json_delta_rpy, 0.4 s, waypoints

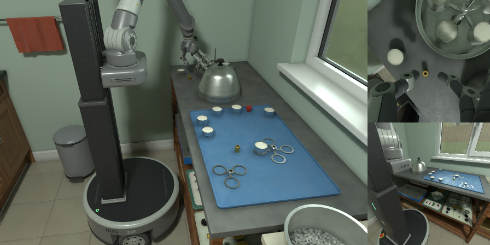R 449 390 880, 14 18 -97, 78 -62 0, 41, tips 0 -33 176, 30 125 157, 0 31 178, -30 126 156. Base. Camera 178 -1257 1508, 11 84 -54, 99 -14 -2

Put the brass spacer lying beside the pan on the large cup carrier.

{"arm": {"position": {"x": -13.9, "y": -4.7, "z": -15.8}, "rotation": {"roll": -2.4, "pitch": 1.6, "yaw": 0.0}, "thumb": {"thumb_x": 0.0, "thumb_y": 0.2, "thumb_z": -0.1}, "index": {"index_x": 0.0, "index_y": -0.3, "index_z": 0.2}, "middle": {"middle_x": 0.0, "middle_y": 0.1, "middle_z": -0.1}, "ring": {"ring_x": 0.0, "ring_y": -1.1, "ring_z": 1.5}}}
